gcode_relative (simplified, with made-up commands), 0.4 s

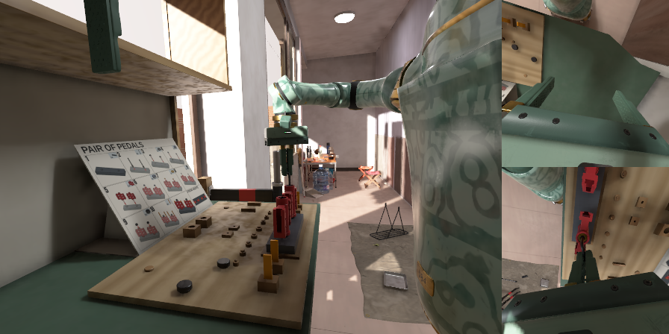R 381 -339 964, 0 -1 -100, 94 34 0, 4. L 460 268 1141, 0 0 -100, 0 100 0, 110. Base. Camera 299 397 1078, 24 -96 -13, -97 -24 -5

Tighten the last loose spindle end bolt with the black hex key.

T1 G91 G1 X9.2 Y-7.2 Z9.3 A-0.1 B-0.6 C9.9 S0.0
